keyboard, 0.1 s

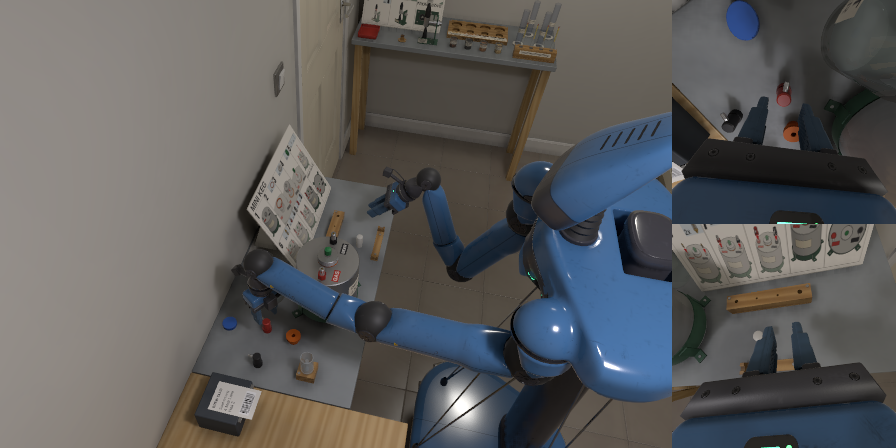R 148 1234 1225, -70 71 12, 18 1 98, 24. L -172 1272 842, 0 100 0, 74 0 67, 42. Base. Camera 1355, 2 73 68, 100 -2 0

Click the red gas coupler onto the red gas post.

R> f1 L> f1
